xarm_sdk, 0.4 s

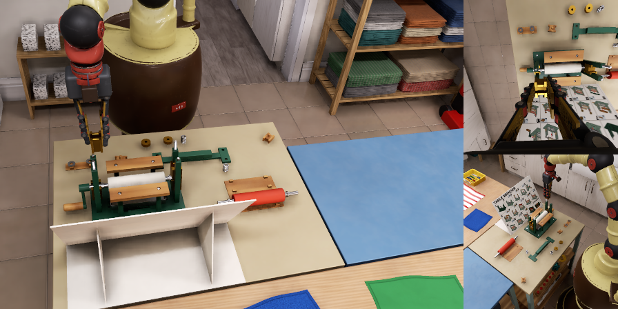R 493 -443 264, 2 0 -100, 40 91 1, 25. Base. Camera 1307 -782 1017, -53 51 -68, 62 78 11
arm.set_servo_cartesian([492.6, -443.5, 263.7, 179.5, 1.3, 156.2])
arm.set_gripper_position(161)
base.move(0.0, 0.0, 0.0)

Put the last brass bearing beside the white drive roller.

arm.set_servo_cartesian([482.7, -453.7, 226.5, 179.9, 1.2, 156.5])
arm.set_gripper_position(104)
base.move(-0.1, 0.0, 0.0)
